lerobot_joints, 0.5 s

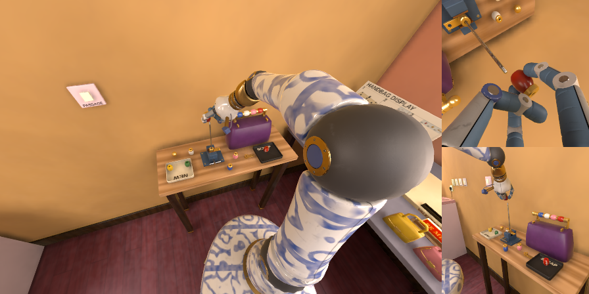R joints -12 4 -7 109 47 50 -81, 516 187 269, 34 59 -74, 36 64 68, 32, tips 0 28 102, 20 10 148, -19 10 149. Torso joints 453. Camera 18 150 674, 66 -1 -76, -1 -100 0
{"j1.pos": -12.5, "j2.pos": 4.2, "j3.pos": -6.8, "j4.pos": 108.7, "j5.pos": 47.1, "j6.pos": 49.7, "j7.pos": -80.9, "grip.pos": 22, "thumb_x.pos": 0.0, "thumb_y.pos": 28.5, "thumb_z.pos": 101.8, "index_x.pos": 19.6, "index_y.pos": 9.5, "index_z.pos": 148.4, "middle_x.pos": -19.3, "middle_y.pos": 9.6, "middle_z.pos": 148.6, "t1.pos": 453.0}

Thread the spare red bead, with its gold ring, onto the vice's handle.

{"j1.pos": -11.8, "j2.pos": 5.1, "j3.pos": -7.2, "j4.pos": 109.1, "j5.pos": 48.1, "j6.pos": 49.3, "j7.pos": -82.7, "grip.pos": 12, "thumb_x.pos": 0.0, "thumb_y.pos": 28.3, "thumb_z.pos": 101.9, "index_x.pos": 13.4, "index_y.pos": 8.5, "index_z.pos": 146.5, "middle_x.pos": -13.7, "middle_y.pos": 7.8, "middle_z.pos": 146.9, "t1.pos": 453.0}
